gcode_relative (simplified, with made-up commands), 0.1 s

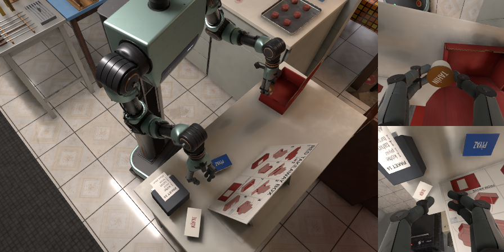R 397 -253 1031, 29 -12 -95, 49 87 4, 25, tips 0 -22 146, 12 21 147, -12 21 147. L 416 324 975, 21 -2 -98, 10 99 0, 38, tips 0 28 145, 12 -27 147, -12 -27 146. Base. Camera 528 -566 2024, -26 42 -87, 83 55 1

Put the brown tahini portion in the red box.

T1 G91 G1 X0.0 Y0.5 Z0.1 A0.0 B0.0 C0.0 S25.1
T2 G91 G1 X10.3 Y13.9 Z-0.1 A0.0 B0.0 C0.0 S23.2
